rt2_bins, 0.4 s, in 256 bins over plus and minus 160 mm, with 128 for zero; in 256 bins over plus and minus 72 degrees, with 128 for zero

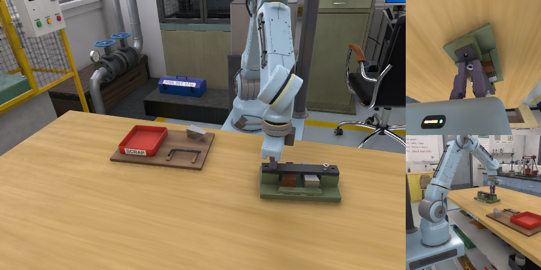R 531 159 80, 0 0 -100, -100 0 0, 11. Camera 1150 225 549, -78 -32 -53, -34 94 -7

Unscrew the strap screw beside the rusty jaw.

0 130 125 127 128 128 211 255
